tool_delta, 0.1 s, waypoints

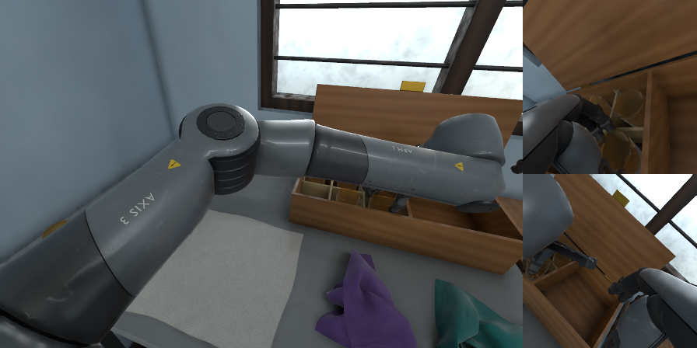R 447 213 274, -1 100 -1, 13 1 99, 96, tips 17 -13 122, 29 106 123, 6 107 125, -18 107 121. L 281 348 409, -1 100 0, 32 0 -95, 47, tips 16 -14 124, 26 -79 125, 6 -76 125, -13 -42 57. Base. Head 17 34. Camera 440, 0 56 83, 100 0 0

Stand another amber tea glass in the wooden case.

R501500500 L499500503500500500486t502483498i499509499m500508498r500501501 B500500500 E499501
